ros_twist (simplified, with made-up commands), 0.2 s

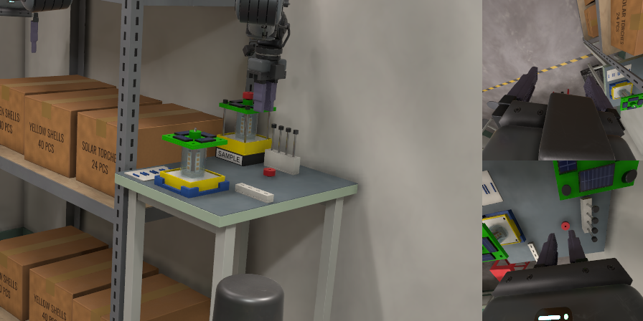R 327 -342 956, 0 1 -100, 51 -86 -1, 24. L 392 279 1072, 0 0 -100, 0 -100 0, 94. Base. Camera -1610 219 1339, 94 -25 -25, -24 -97 8

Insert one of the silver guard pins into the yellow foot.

right_twist: {linear: {x: 0.113, y: -0.172, z: -0.064}, angular: {x: 0.00, y: 0.00, z: 0.00}}
right_gripper: {position: 0.024}
left_twist: {linear: {x: 0.000, y: 0.000, z: 0.000}, angular: {x: 0.00, y: 0.00, z: 0.00}}
left_gripper: {position: 0.094}
cmd_vel: {linear: {x: 0.000, y: 0.000}, angular: {z: 0.00}}
